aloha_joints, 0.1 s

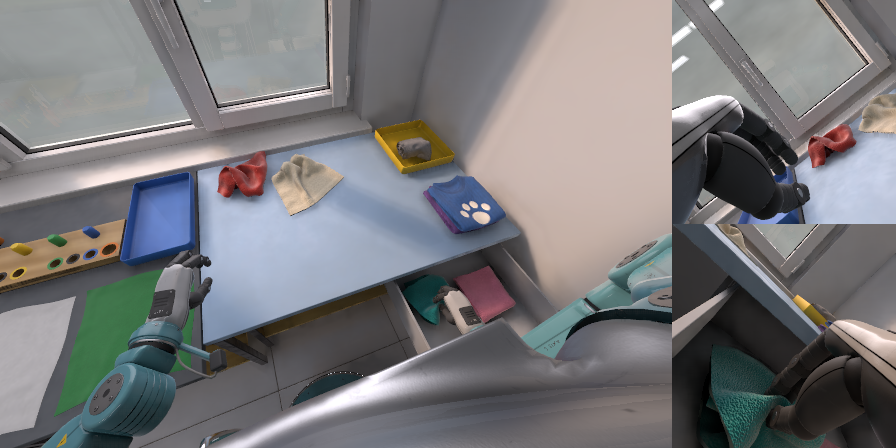R joints 28 62 -115 103 -61 -85 145, 259 -361 646, 46 -8 -88, 87 -15 47, 3, tips 8 32 124, 21 47 124, 4 52 126. L joints 5 46 -44 135 -40 -50 76, 435 152 853, 61 -18 -77, -77 9 -63, 21, tips 15 -29 124, 21 -65 125, 4 -65 125. Torso joints 264. Base. Head -20 54. Camera 154 -25 1308, 55 -20 -81, -34 -94 0
[0.080, 0.798, -0.765, 2.348, -0.693, -0.868, 1.318, 0.22, 0.015, -0.029, 0.124, 0.021, -0.065, 0.125, 0.004, -0.065, 0.125, 0.493, 1.080, -2.006, 1.798, -1.057, -1.492, 2.527, 0.03, 0.008, 0.032, 0.124, 0.021, 0.047, 0.124, 0.004, 0.052, 0.126, 0.264, 0.000, 0.000, 0.000, -0.351, 0.951]

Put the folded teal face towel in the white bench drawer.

[0.080, 0.798, -0.765, 2.348, -0.693, -0.868, 1.318, 0.22, 0.015, -0.029, 0.124, 0.021, -0.065, 0.125, 0.004, -0.066, 0.125, 0.481, 1.069, -2.011, 1.776, -1.057, -1.477, 2.537, 0.00, 0.016, 0.049, 0.120, 0.020, 0.038, 0.121, 0.004, 0.046, 0.123, 0.264, 0.000, 0.000, 0.000, -0.350, 0.951]
